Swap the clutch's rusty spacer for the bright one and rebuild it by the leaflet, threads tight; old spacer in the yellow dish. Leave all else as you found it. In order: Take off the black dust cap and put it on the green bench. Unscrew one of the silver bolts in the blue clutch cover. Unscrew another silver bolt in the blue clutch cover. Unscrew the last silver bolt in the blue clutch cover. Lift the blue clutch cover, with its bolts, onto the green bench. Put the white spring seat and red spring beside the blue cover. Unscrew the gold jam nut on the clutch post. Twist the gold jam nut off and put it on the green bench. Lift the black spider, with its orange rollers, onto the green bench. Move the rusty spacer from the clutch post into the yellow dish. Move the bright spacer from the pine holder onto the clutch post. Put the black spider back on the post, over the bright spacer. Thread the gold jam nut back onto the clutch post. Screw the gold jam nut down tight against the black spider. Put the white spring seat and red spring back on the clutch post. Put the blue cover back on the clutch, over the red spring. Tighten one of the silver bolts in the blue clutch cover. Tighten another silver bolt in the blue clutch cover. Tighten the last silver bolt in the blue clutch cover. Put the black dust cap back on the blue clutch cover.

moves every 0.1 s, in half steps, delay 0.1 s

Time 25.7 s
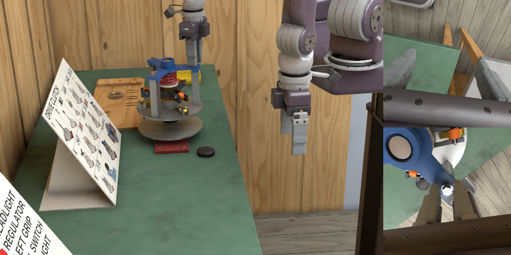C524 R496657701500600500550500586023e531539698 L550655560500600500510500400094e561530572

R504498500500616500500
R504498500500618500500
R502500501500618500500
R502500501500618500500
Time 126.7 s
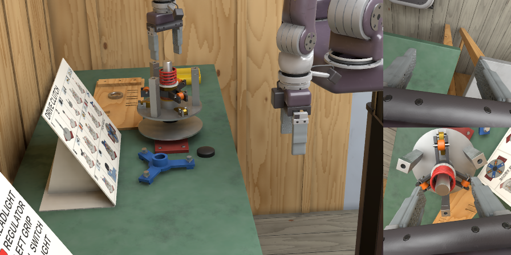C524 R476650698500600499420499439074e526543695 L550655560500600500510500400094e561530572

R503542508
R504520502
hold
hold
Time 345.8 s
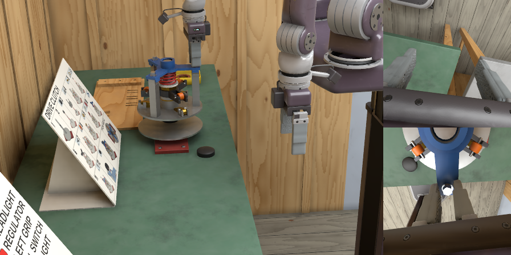C524 R496657700500600500482500598023e531539698 L550655560500600500510500400094e561530572

R502498501500426500500
R502498501500394500500
R502500501499386502500
R502500501499384502500
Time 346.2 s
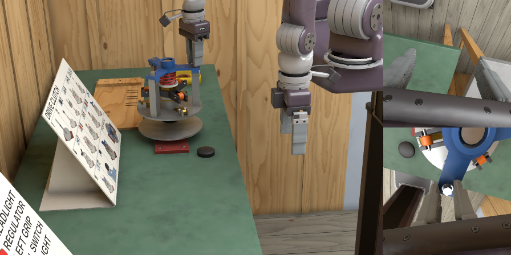C524 R496657700500600500432500573023e531539698 L550655560500600500510500400094e561530572

R502498501500382500500
R502498501500382500500
R502498501500382500500
R502498501500382500500
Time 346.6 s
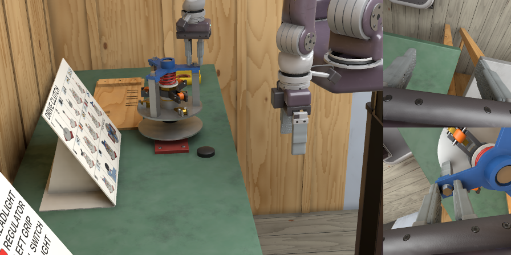C524 R496657700500600500400500506023e531539698 L550655560500600500510500400094e561530572

R502498501498382499500
R502498501498382499500
R502500501499382502500
R502500501499382502500
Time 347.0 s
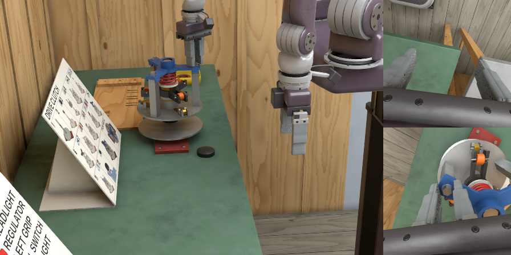C524 R496657700500600500439500420023e531539698 L550655560500600500510500400094e561530572

R504498502500382500500
R504498502500384500500
R503498499500384500500
R502498501500382500500
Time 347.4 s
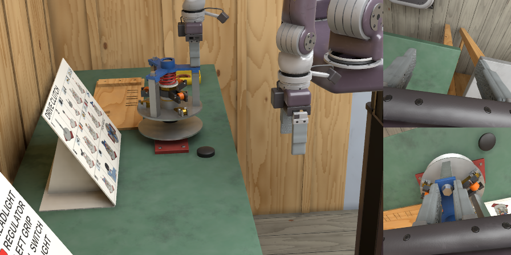C524 R496657701500600499511500401023e531539698 L550655560500600500510500400094e561530572

R502498501499382502500
R502498501499382502500
R502498501500384500500
R502500501500382500500
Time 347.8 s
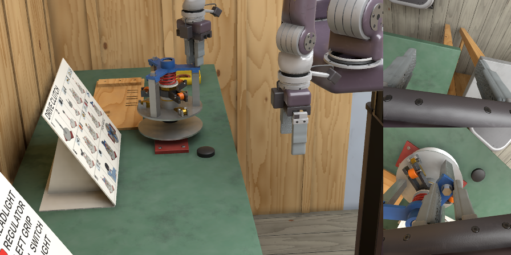C524 R496657700500600499589500454023e531540698 L550655560500600500510500400094e561530572

R502500501499382502500
R502498501499382502500
R502498501499382502500
R502498501499408502500
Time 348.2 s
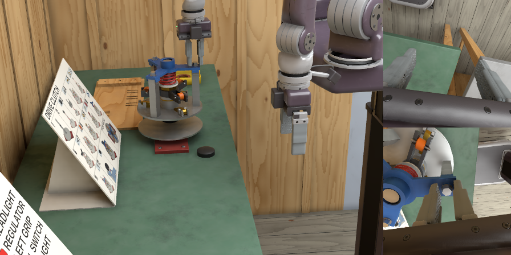C524 R496657700500600499596500528023e531540698 L550655560500600500510500400094e561530572

R502498501502456501500
R503498499502488501477
hold
hold
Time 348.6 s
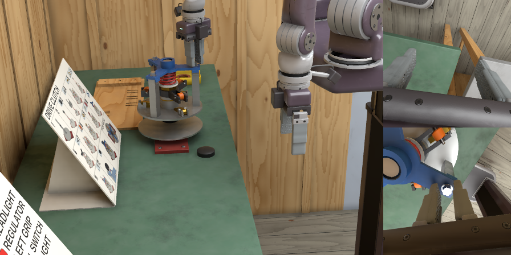C524 R496657700500600500576500565015e532540698 L550655560500600500510500400094e561530572

hold
R502500501500526500500
R502500501500572500500
R502500501500604500500
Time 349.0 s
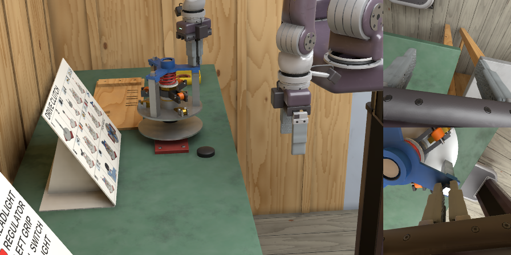C524 R496657700500600500580500560012e532540698 L550655560500600500510500400094e561530572

R502500501500614500500
R504500502500616500500
R504500502500614500500
R504500502500614500500
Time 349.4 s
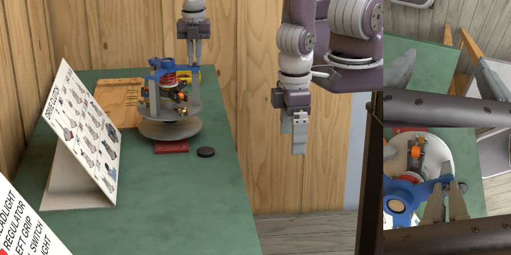C524 R496657700499600500599501483012e532540698 L550655560500600500510500400094e561530572

R504500502500614500500
R504500502498614499500
R504500502498616499500
R504500500501616498500
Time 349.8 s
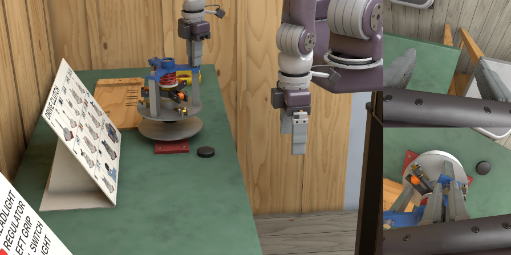C524 R496657700499600500543500410012e532540698 L550655560500600500510500400094e561530572

R504500500501614498500
R504500500498614499500
R504500500498616499500
R504500500500616500500
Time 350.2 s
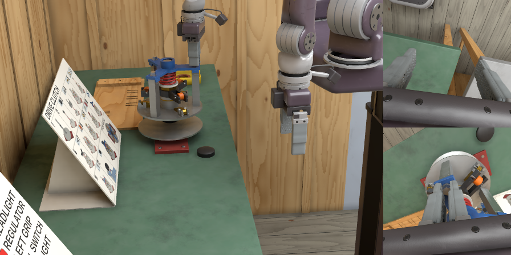C524 R496657700499600500470500405012e531539698 L550655560500600500510500400094e561530572

R504500500501616498500
R504500500500616500500
R503500499500616500500
R503500499498612499500
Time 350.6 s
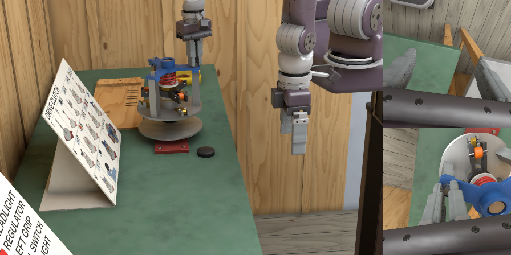C524 R496657701499600500404499470012e531539698 L550655560500600500510500400094e561530572

R503500499498602499500
R503500499500596500500
R502500501500594500500
R502500501500574500500
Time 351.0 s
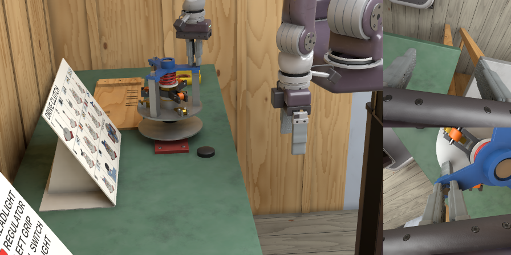C524 R496657700499600500406500535012e531540698 L550655561500600500510500400094e561530572

R502500501500538500500
R502500501500512500500
hold
hold
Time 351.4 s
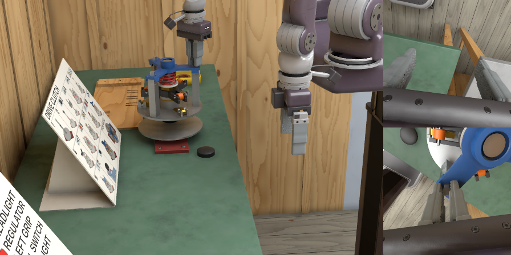C524 R496657700499600500423500564013e531540698 L550655560500600500510500400094e561530572

R502500501500500500514
hold
hold
hold
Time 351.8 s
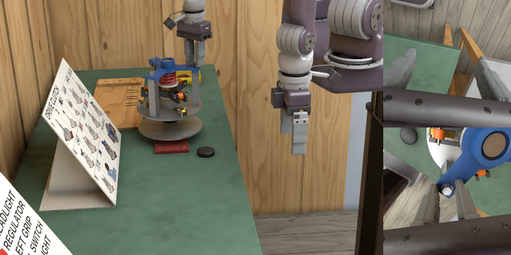C524 R496657700500600500423500564027e531540698 L550655560500600500510500400094e561530572

R502486501
R503464499500496500500
R507458479500484500540
R512468443500468500500
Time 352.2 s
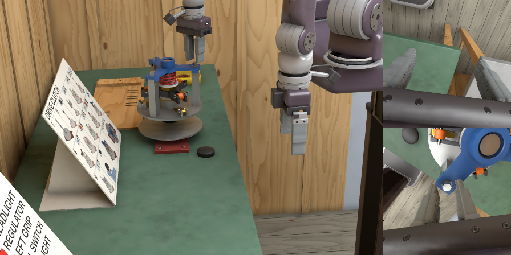C524 R497652699500600500420500560042e535536697 L550655561500600500510500400094e561530572

R516498413500452500500
R519536395500440500500
R517572398500434500500
R515600415498432499500
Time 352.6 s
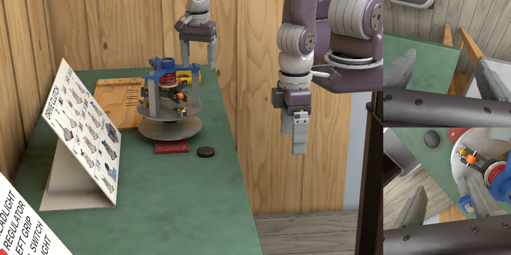C524 R500656681499600501405499530067e535537688 L550655560500600500510500400094e561530572

R513618437496432500500
R511628454497432501500
R508630468497432501500
R507630479497434501500
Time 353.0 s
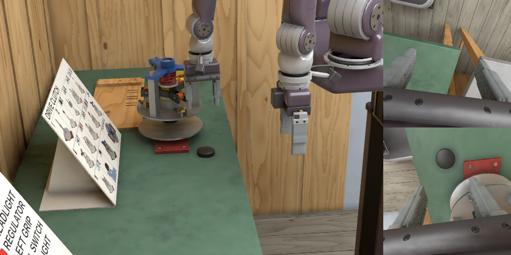C524 R501681668500600501402501480067e523555676 L550655560500600500510500400094e561530572

R506618488497440501500
R505590496498454504500
R504556500498472504500
R504524502499488502500
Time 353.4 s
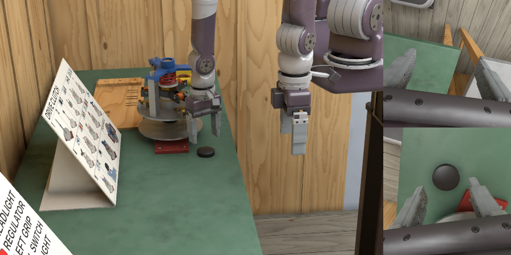C524 R502703666500600500417501445067e515576671 L550655560500600500510500400094e561530572

R502504501
hold
hold
R502518501
R502536501499498502500
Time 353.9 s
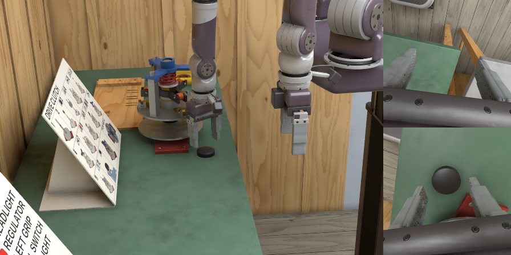C524 R502705666500600500418500442067e515579670 L550655560500600500510500400094e561530572

R504542502
R504534502
R502520501
hold
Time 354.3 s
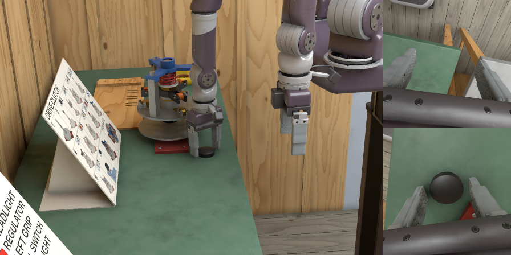C524 R502713666500600500419500442067e514587670 L550655560500600500510500400094e561530572

hold
R501498503498500499460
R501498503498500499460
R502498501500500500460
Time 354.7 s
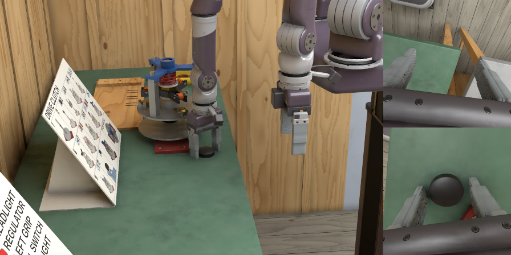C524 R502714666499600500419499442060e513588670 L550655560500600500510500400094e561530572

R502498501500500500490
R502500501500500500490
R502498501500500500490
R502498501
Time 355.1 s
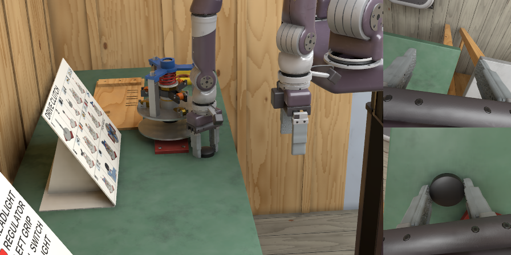C524 R502714666500600500419500442051e513588670 L550655560500600500510500400094e561530572

hold
hold
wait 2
R501472503499494502500
R501440503499484502500
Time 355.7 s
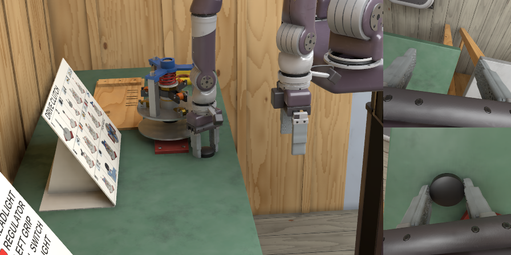C524 R502713666500600500419500441051e514586670 L550655560500600500510500400094e561530572

R499406506500470500500
R496382512501458498500
R491370518501452498500
R485370524501450498500
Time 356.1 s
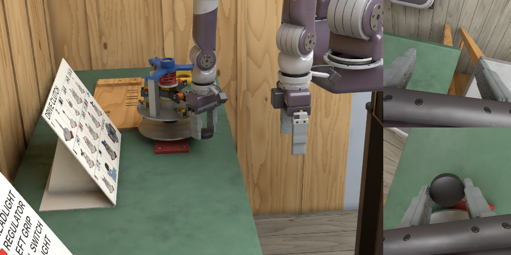C524 R501696667498600499432498426051e517570672 L550655560500600500510500400094e561530572

R478372534501448498500
R472374542501448498500
R464380551501448498500
R457390561502450496500
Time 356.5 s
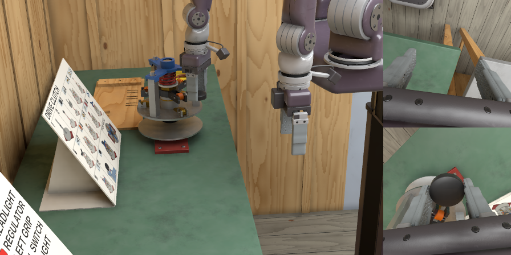C524 R496665674498600499469498405051e529544684 L550655560500600500510500400094e561530572

R449402572501450498500
R442416580503448499500
R437446587503452499500
R440478584502456501500
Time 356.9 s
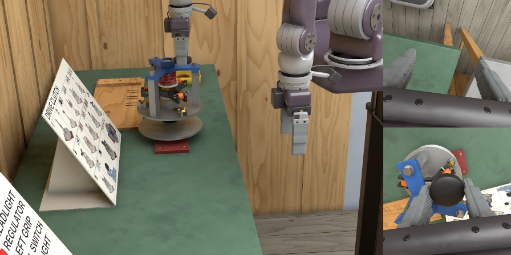C524 R486647687499600499501499400051e532538691 L550655560500600500510500400094e561530572

R457514561502466501500
R477534535502476501500
R493528514502486501500
hold
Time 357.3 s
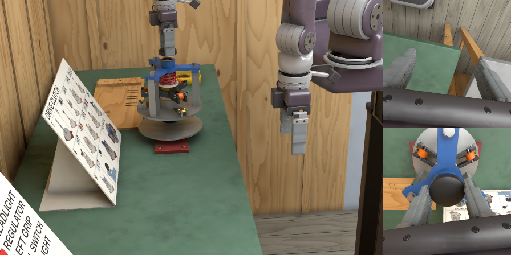C524 R476649700500600499528499404051e525543698 L549655561500600500510500400094e561530572

hold
hold
R502508501
R500516500
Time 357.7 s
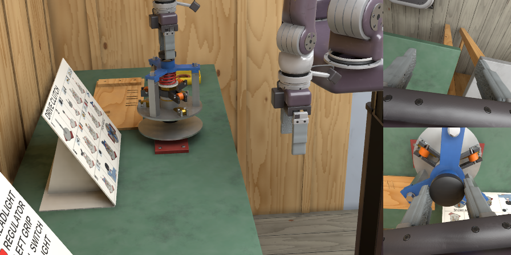C524 R476649700500600500529500404051e525543698 L550655560500600500510500400094e561530572

R500518500
R503516499
R504516500
R504516502
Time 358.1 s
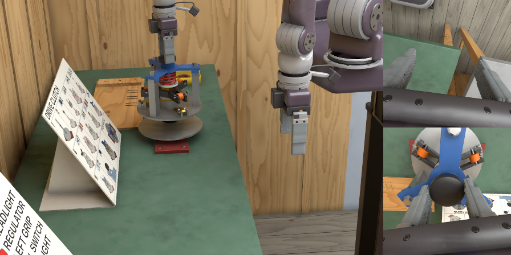C524 R476654700500600500529500404051e523546698 L550655560500600500510500400094e561530572

R502512501
hold
hold
R504502502
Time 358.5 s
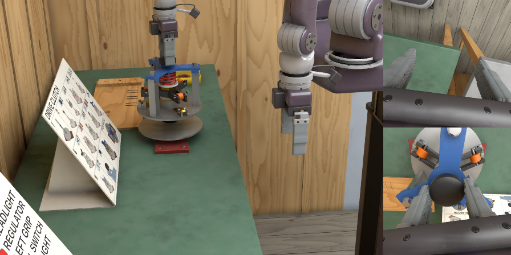C524 R476654700499600500529500404051e523546698 L550655560500600500510500400094e561530572

R504494502
R504492502
hold
hold
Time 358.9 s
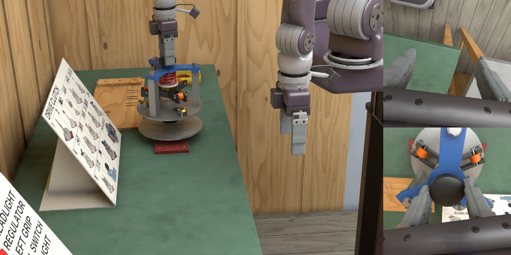C524 R476654700500600500529500404051e523545698 L549655560500600500510500400094e561530572

hold
hold
R502496501498500499517
R502498501
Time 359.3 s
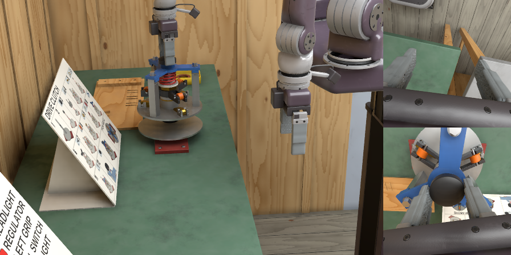C524 R476654700500600500529500404069e523545698 L550655560500600500510500400094e561530572

hold
R502498501
R502478501
R504456500500500500512
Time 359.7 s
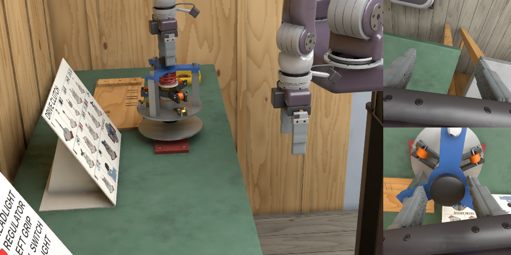C524 R476652700500600499529499404068e524545698 L550655561500600500510500400094e561530572

R521442499
R541438499
R572442497
R596452494
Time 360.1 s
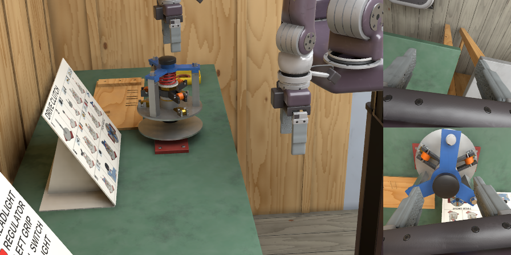C524 R482641700499600499529500404080e530538697 L550655560500600500510500400094e561530572

R607462493
R605470494
R583480496
R560488497
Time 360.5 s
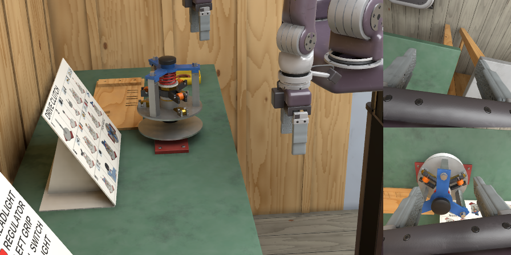C524 R503634699499600499529500404080e549527696 L550655560500600500510500400094e561530572

R532496499
hold
hold
hold
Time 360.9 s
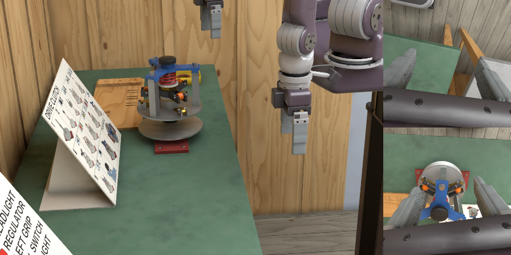C524 R508633698500600499529499404080e555525696 L550655560500600500510500400094e561530572

hold
hold
hold
hold
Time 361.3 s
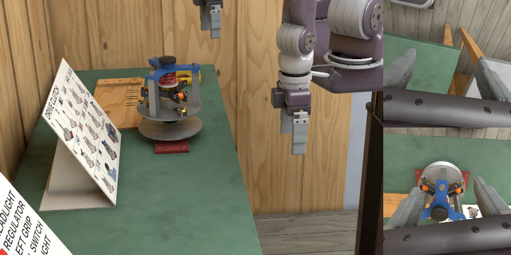C524 R508633698500600499529499404080e555525696 L550655560500600500510500400094e561530572

hold
hold
hold
hold
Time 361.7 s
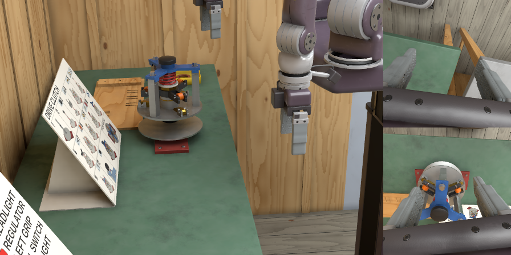C524 R508633698500600499529499404080e555525696 L550655560500600500510500400094e561530572

hold
hold
R502498501
done
